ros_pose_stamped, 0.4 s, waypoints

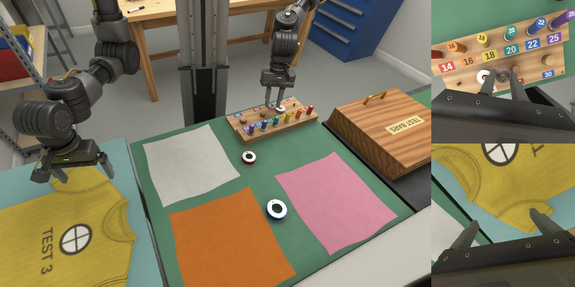R 409 -356 879, 0 0 -100, 0 -100 0, 110. L 144 238 860, 26 -4 -97, -18 -98 0, 31. Base. Camera 772 -69 1406, -64 10 -76, 12 99 2
right_pose: {position: {x: 0.4086, y: -0.3556, z: 0.8789}, orientation: {x: 1.000, y: 0.000, z: 0.000, w: 0.000}}
right_gripper: {position: 0.1100}
left_pose: {position: {x: 0.1436, y: 0.2383, z: 0.8598}, orientation: {x: 0.987, y: -0.087, z: 0.131, w: 0.011}}
left_gripper: {position: 0.0311}
base: {forward: 0.0000, left: 0.0000, turn_left: 0.000}

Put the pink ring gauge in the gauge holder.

right_pose: {position: {x: 0.4087, y: -0.3560, z: 0.8787}, orientation: {x: 1.000, y: 0.000, z: 0.000, w: 0.000}}
left_pose: {position: {x: 0.1235, y: 0.3036, z: 0.8605}, orientation: {x: 0.987, y: -0.087, z: 0.131, w: 0.013}}
left_gripper: {position: 0.0253}
base: {forward: -0.0001, left: 0.0001, turn_left: 0.000}
